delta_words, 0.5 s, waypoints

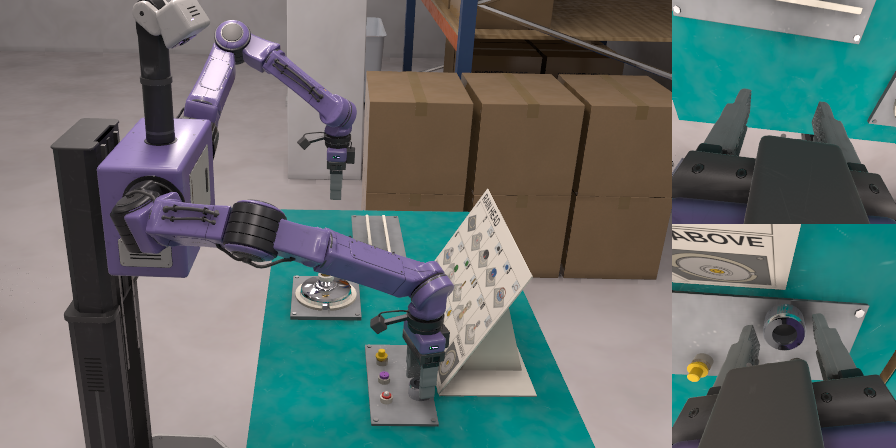R 180 901 1249, 0 100 0, 27 0 -96, 58. L 16 781 1918, 0 100 0, -4 0 -100, 66. Base. Camera 937, 1 42 91, 100 -2 0

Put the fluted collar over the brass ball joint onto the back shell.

R down 9 tipaway 0 L right 0 tipaway 0 B500500500
